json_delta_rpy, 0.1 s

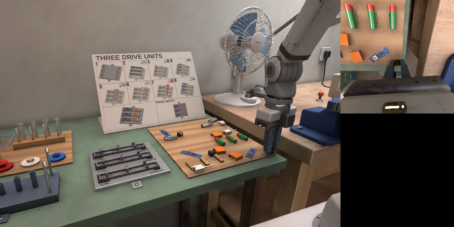R 352 -54 866, 0 0 -100, 17 -99 0, 17. Camera -95 420 1172, 89 -32 -33, -34 -94 0

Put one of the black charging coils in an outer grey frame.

{"arm": {"position": {"x": 0.1, "y": 0.0, "z": 3.8}, "grip": 0.00}}
